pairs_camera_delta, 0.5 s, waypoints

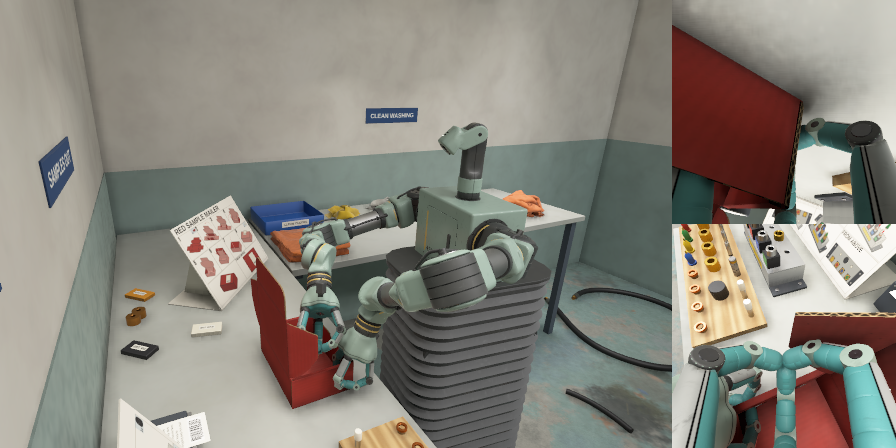R -35 281 886, 3 83 -55, -90 26 34, 2, tips 0 -10 131, 9 2 131, -6 6 130. L 12 387 964, -37 92 12, 93 36 6, 6, tips 0 10 127, 15 -7 132, -7 -1 126. Base. Camera 701, 2 -94 -33

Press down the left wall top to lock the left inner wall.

R: position x=+7 y=-7 z=-4 rotation rx=+0.1 ry=-0.8 rz=-0.4 grip=+2 thumb thumb_x=+0 thumb_y=-2 thumb_z=+0 index index_x=+2 index_y=+3 index_z=+0 middle middle_x=-4 middle_y=+2 middle_z=+0 | L: position x=+8 y=+10 z=-24 rotation rx=-0.2 ry=-1.3 rz=+0.1 grip=-6 thumb thumb_x=+0 thumb_y=-4 thumb_z=-2 index index_x=-17 index_y=+8 index_z=-13 middle middle_x=+6 middle_y=+1 middle_z=-3 | base forward=+0 left=+0 turn_left=+0.0
